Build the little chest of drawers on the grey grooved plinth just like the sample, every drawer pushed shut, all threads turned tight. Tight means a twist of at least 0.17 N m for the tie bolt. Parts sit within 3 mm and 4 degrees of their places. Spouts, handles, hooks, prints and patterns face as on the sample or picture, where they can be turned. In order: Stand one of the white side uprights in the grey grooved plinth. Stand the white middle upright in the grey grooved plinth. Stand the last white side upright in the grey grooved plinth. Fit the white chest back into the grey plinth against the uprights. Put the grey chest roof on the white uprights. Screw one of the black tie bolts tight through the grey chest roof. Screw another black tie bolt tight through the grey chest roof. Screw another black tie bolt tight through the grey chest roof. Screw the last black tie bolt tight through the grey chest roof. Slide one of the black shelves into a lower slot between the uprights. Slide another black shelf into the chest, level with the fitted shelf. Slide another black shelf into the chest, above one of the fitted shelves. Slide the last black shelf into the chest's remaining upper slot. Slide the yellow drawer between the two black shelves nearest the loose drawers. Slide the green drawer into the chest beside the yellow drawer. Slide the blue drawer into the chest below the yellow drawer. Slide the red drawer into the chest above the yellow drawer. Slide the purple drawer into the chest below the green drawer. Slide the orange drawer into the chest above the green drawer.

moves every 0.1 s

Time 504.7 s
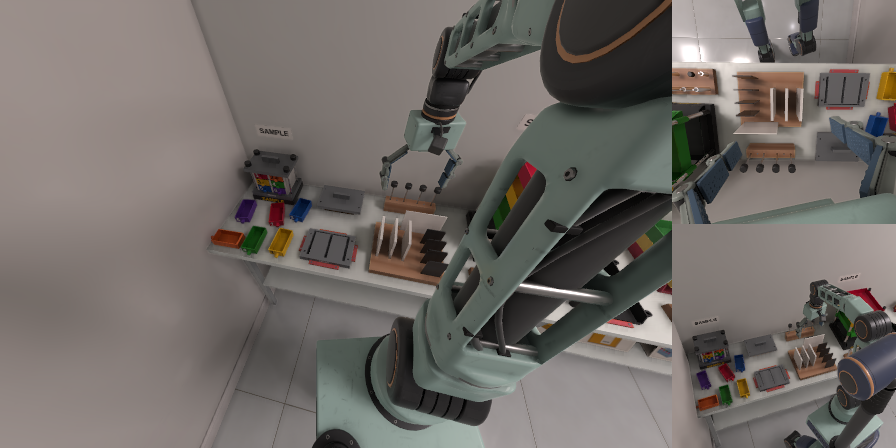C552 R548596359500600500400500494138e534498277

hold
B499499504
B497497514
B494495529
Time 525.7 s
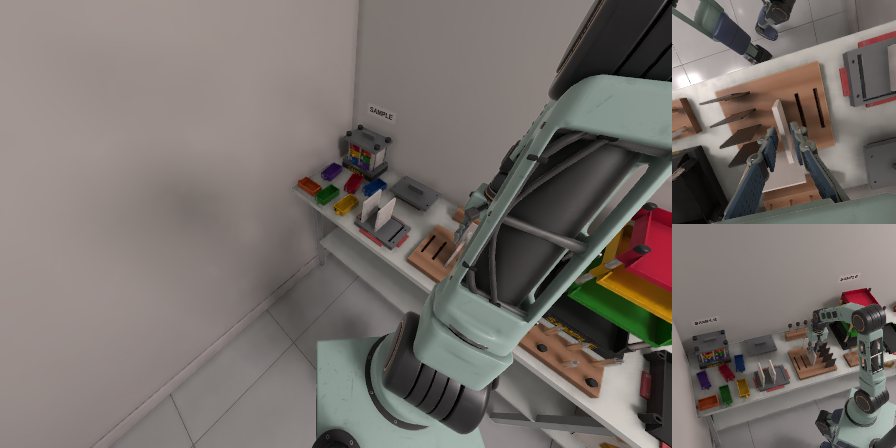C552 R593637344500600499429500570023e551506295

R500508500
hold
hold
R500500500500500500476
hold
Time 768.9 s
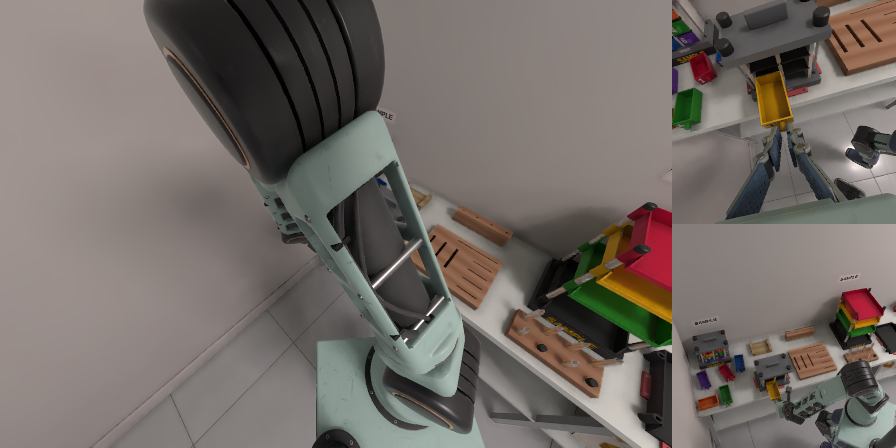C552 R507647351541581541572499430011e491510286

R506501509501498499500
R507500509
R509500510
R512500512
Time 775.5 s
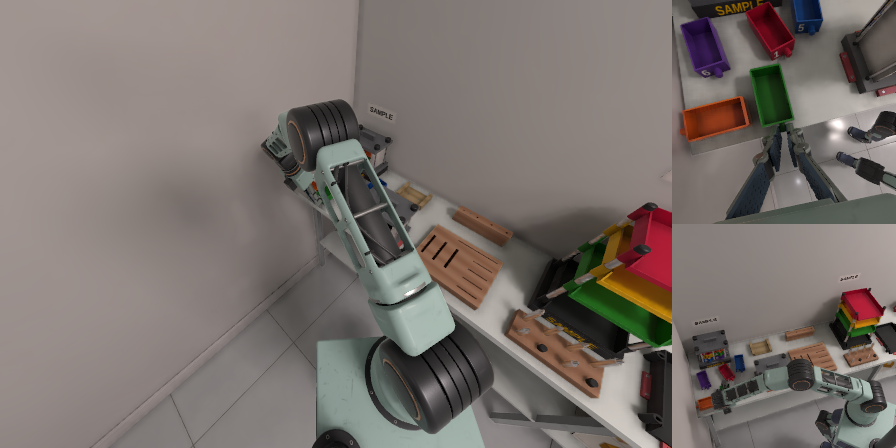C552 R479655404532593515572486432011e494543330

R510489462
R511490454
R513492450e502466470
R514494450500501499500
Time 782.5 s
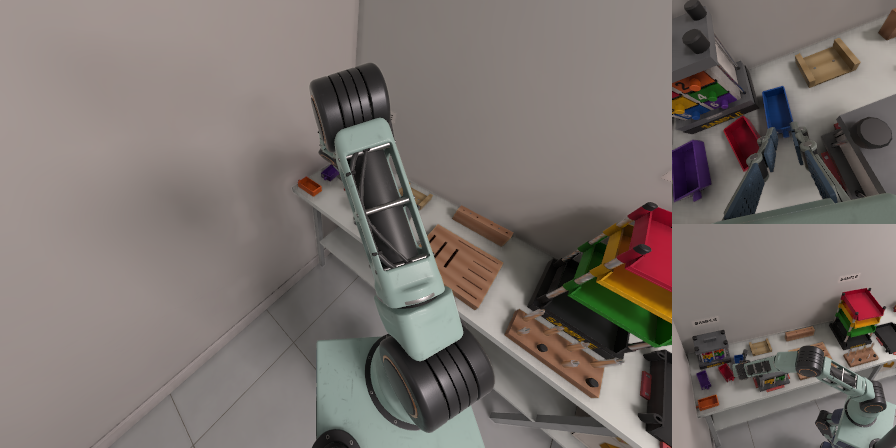C552 R528649419544582536564500423024e503533327

hold
R497506498
R495513497
R495519497500501500500
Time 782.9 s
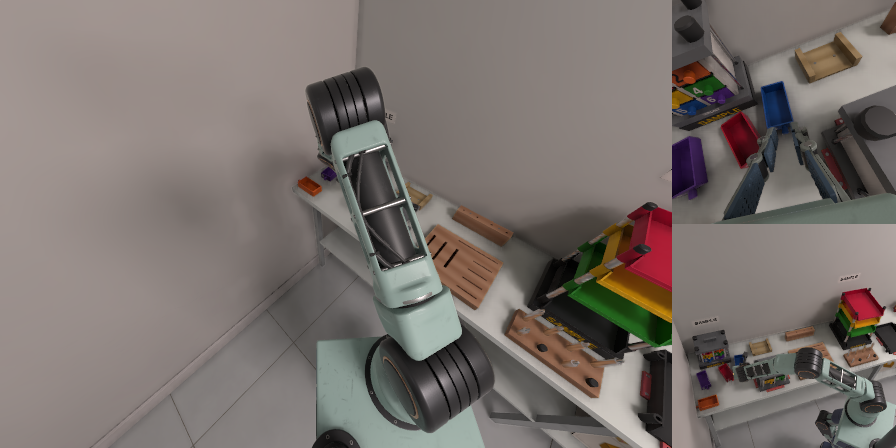C552 R526652418544582536563500423024e502534328

R498521499
R500518501
R502512502
R501506501
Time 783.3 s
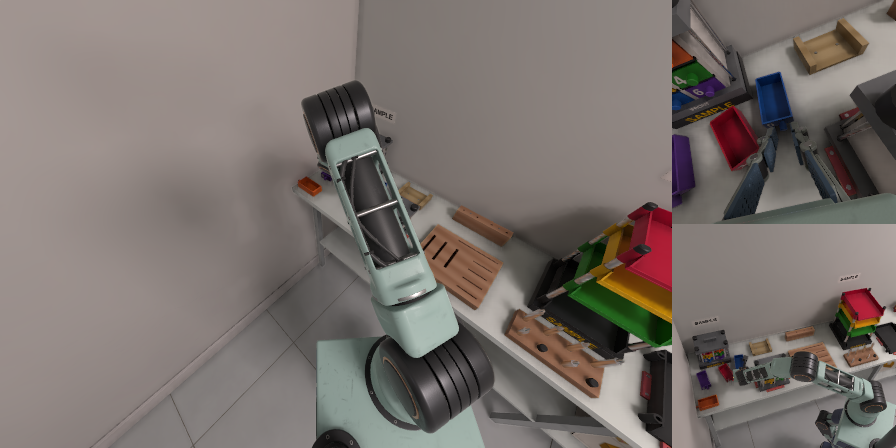C552 R527659418544582536563500422024e500539330

hold
R500500500
hold
R500500500500500500476
hold
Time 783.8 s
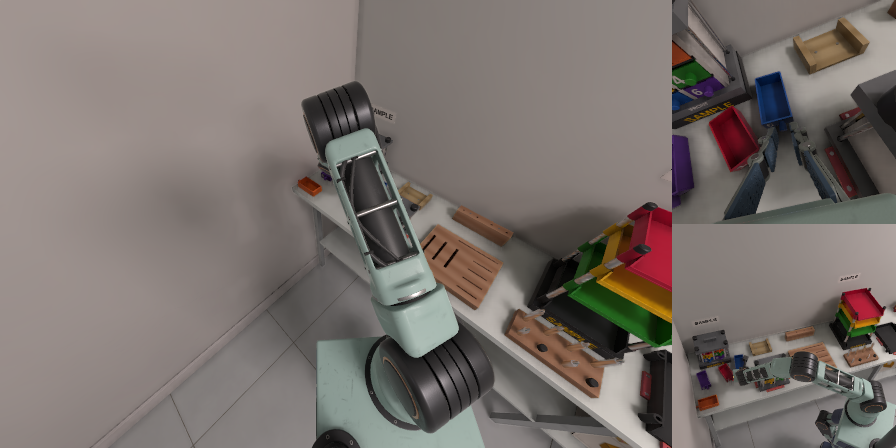C552 R527659418544582536563500422018e500539331

hold
hold
hold
hold
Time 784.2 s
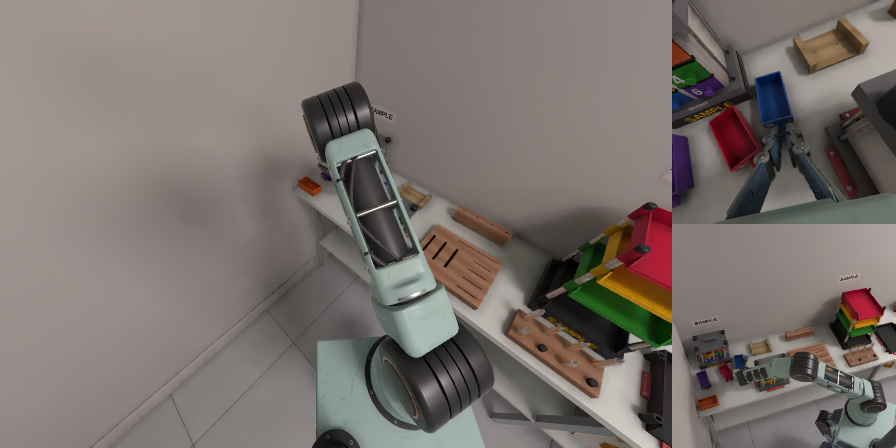C552 R527659418544582536563500422009e500539331

R500498500
R500492499
R499485497
R497481490500499500500
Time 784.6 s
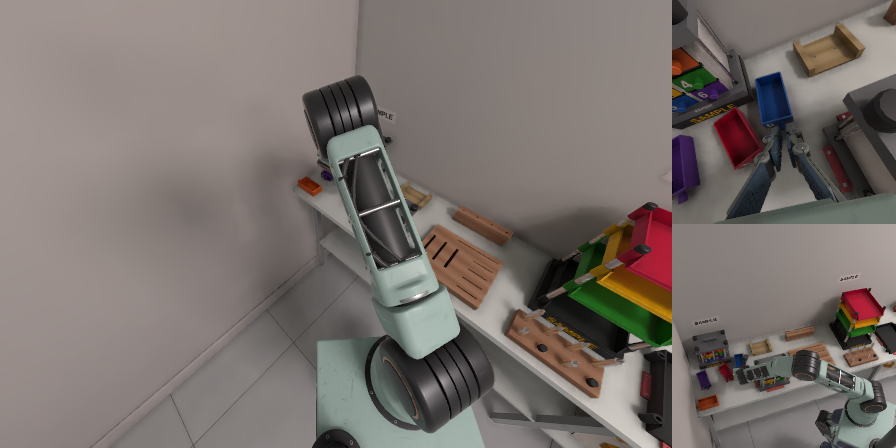C552 R526655417544582536563500422009e500537329

R493480483500498500500
R485481474500497499500
R476484466500496499500
R470489462500496500500
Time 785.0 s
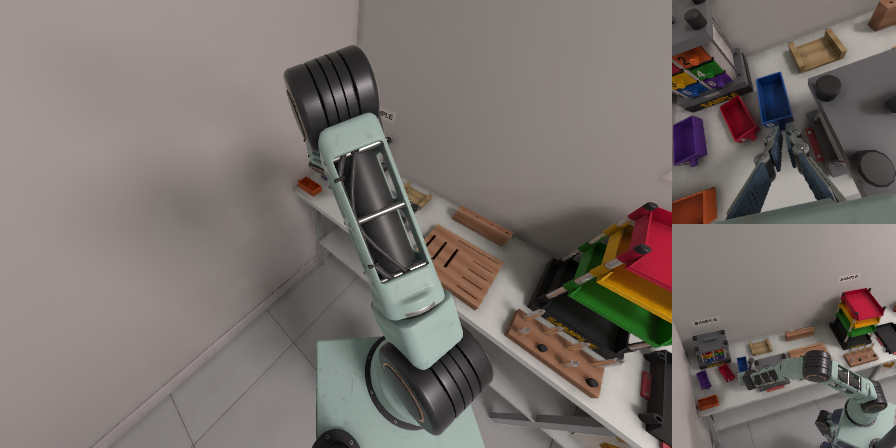C552 R519647405542582539567501426000e498527319

R467492463500497500500e482484471
R467495466499498500500
R479498479
hold
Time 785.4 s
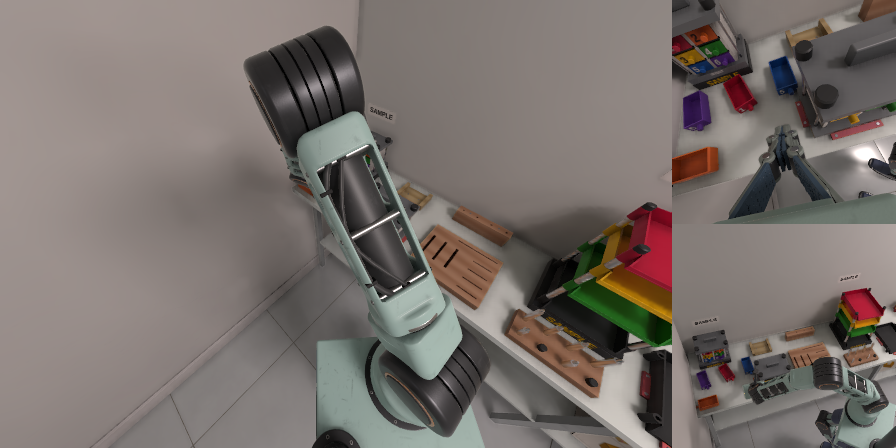C552 R508645393541582540569500428000e492522309

hold
hold
hold
R500500500
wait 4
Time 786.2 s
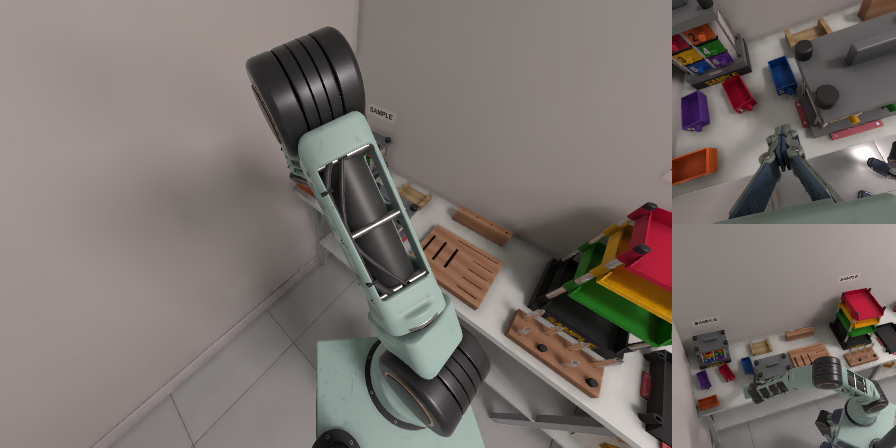C552 R508646393541582540569500428000e492522309

R504500505498500502519
R508500511495499504500
R515501520492499508500
R520501527488499512500
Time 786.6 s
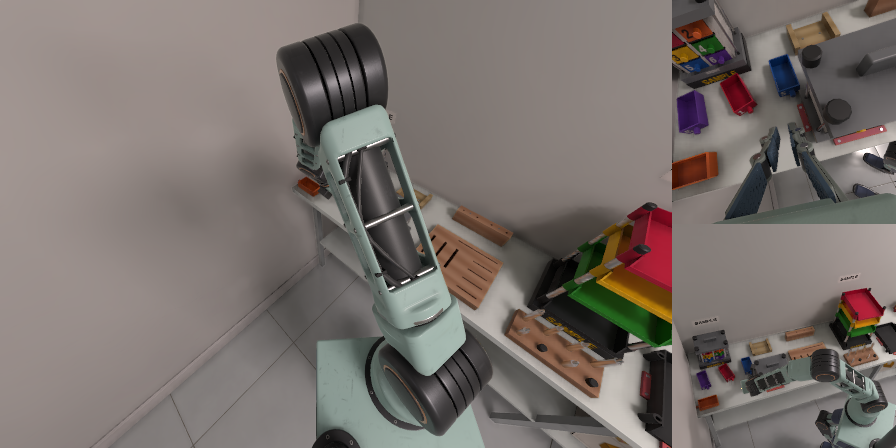C552 R511646398536587534570499428019e500522315

R524500532486498514500
R525500533486498514500
R524500531486498514500
R525500528487498514500
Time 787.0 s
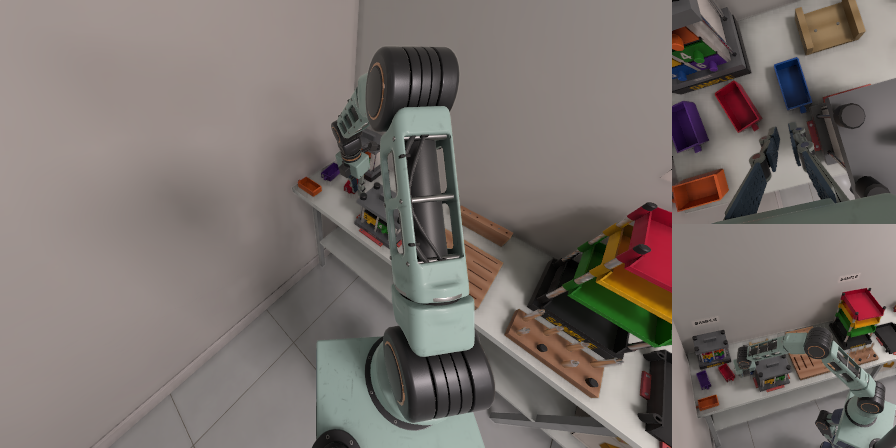C552 R521646412517597515571499430019e524529330

R528501519489498513500
R528502510491498510500
R521502503494498506500
R514502500497499504500
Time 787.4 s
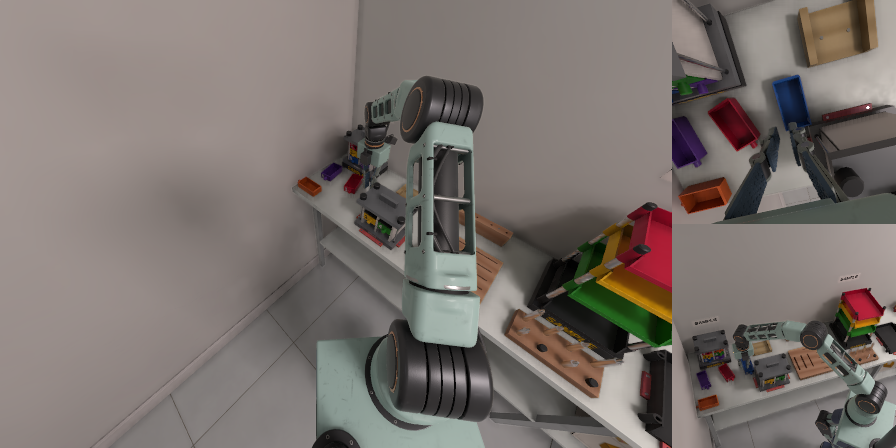C552 R532646417501600501573500432019e539539337

R506501499
hold
hold
hold
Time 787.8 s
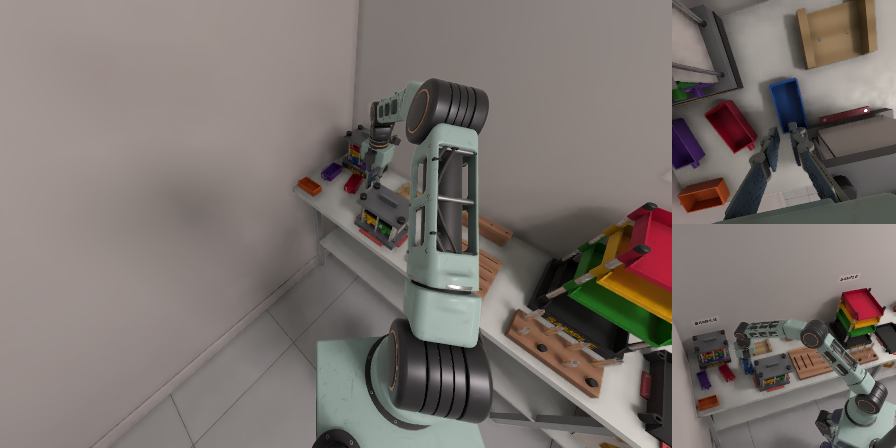C552 R533646417500600501573501432019e540540337

hold
R499506502
R497513503499501500500
R497519503
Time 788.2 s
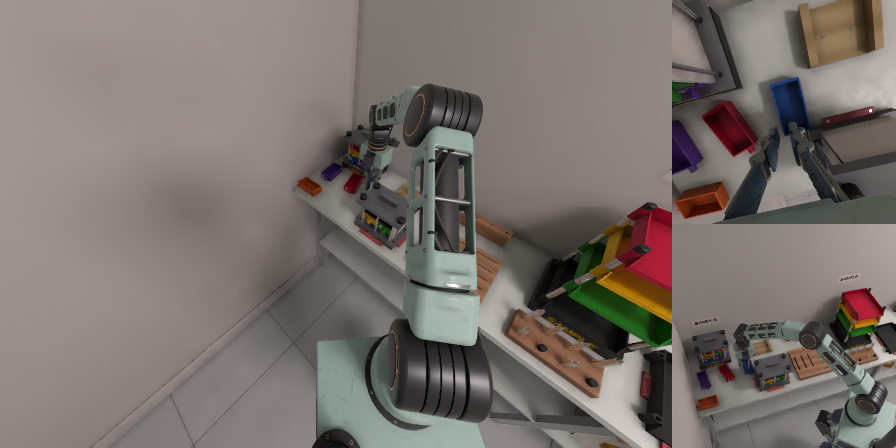C552 R533650418500600500573500431019e540542338

R498519502
R499516501
R500513500
R500507500
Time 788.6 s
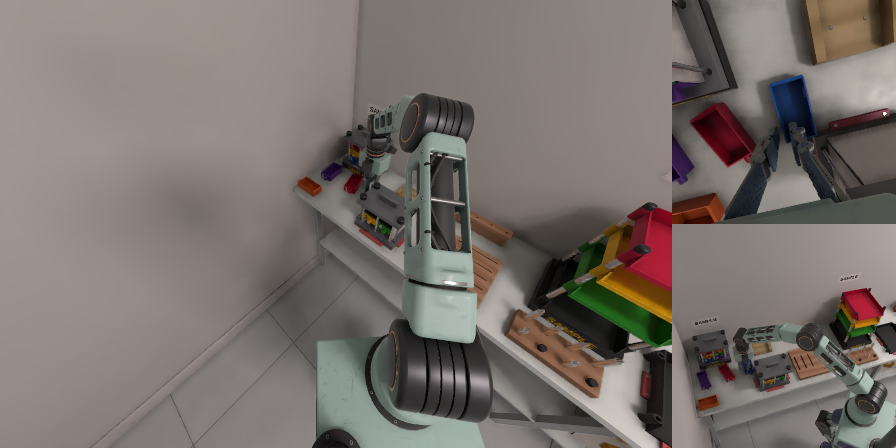C552 R532657418500600499573500431019e540546341

hold
hold
R500500500500500500481
hold
hold
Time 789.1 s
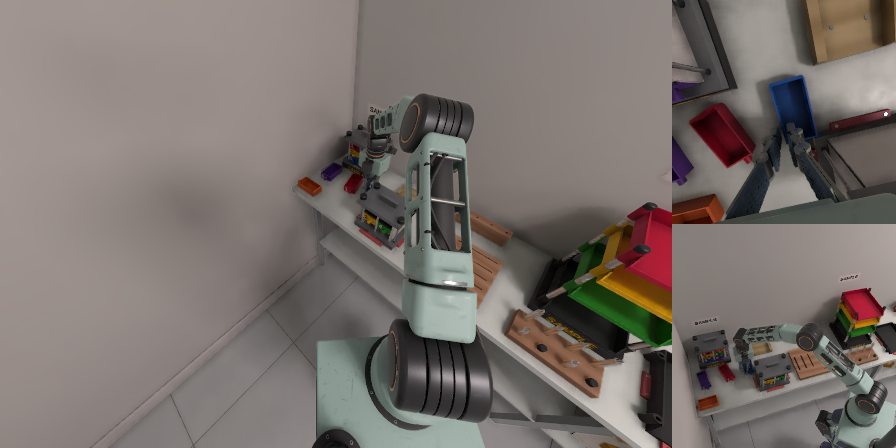C552 R532657418500600500573500431007e540546341

hold
hold
hold
hold
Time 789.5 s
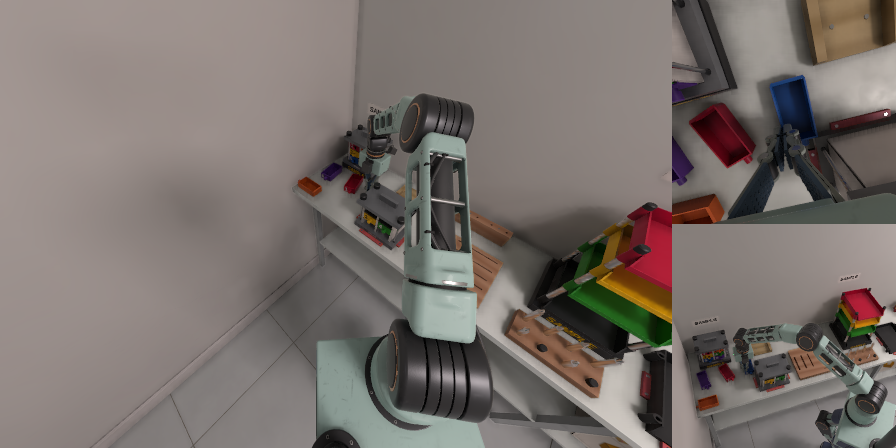C552 R532657418500600500573500431001e540546341

hold
R499499501
R498493502
R494486503
R487482505
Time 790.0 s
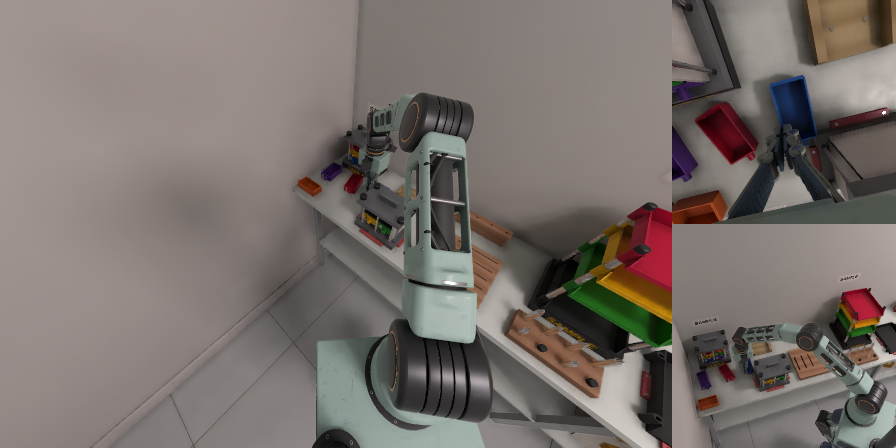C552 R531654419500600500573500431001e539546340

R480481506
R478485500
R477489491
R474493478
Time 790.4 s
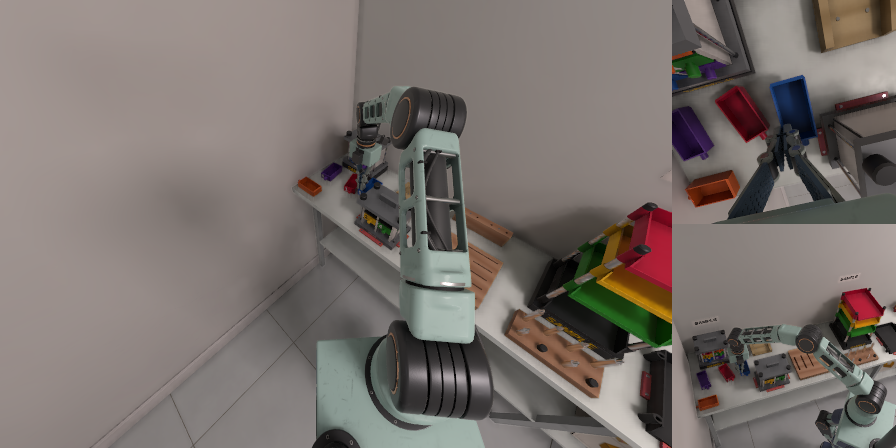C552 R522647419500600500573500431001e535542339

R469494468
R468495462
R469496459
R470497458
